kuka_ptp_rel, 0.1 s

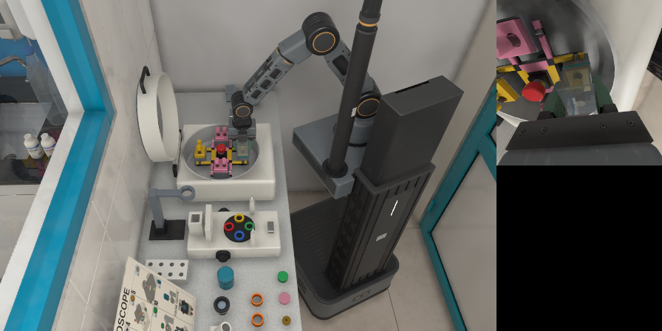R joints -72 29 113 0 38 95, 193 399 145, 0 0 -100, -40 -92 0, 44. Torso joints 557. Base. Camera -785 834 1228, 60 -28 -75, -43 -90 0

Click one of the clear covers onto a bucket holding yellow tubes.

PTP_REL {A1 0.00, A2 0.46, A3 -0.08, A4 0.00, A5 -0.36, A6 0.00}
GRIP(34.0)
